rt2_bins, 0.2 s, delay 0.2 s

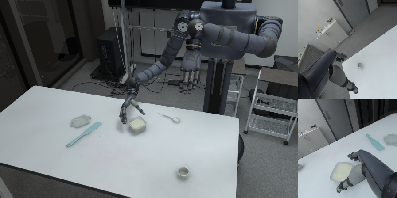R 497 -407 61, 53 63 -57, 76 -65 0, 96, tips 15 -12 123, 21 106 124, 4 106 125, -13 107 122, -28 104 102. L 600 -116 394, 0 0 -100, -100 0 0, 96, tips 15 12 123, 21 -106 124, 4 -106 125, -13 -107 122, -28 -104 102. Camera 1486 27 964, -76 -27 -59, -30 95 -4

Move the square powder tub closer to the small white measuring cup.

0 132 133 121 128 128 128 0 128 128 128 128 128 128 128 128 128 128 128 128 128 128 128 128 128 128 128 128 128 0 128 128 128 128 128 128 128 128 128 128 128 128 128 128 128
